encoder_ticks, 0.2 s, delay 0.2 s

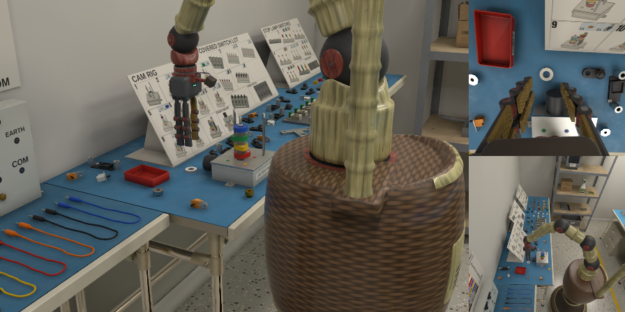R joints 28 26 34 82 0 38 -27, 559 -282 108, -2 1 -100, -2 -100 -1, 47. Torso joints 281. Base. Camera -191 1031 615, 39 -85 -35, -91 -41 -2
2369,2343,2433,2986,2048,2486,1738,47,281,0,0,2048

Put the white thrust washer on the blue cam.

2370,2375,2451,2975,2053,2437,1734,47,281,0,0,2048
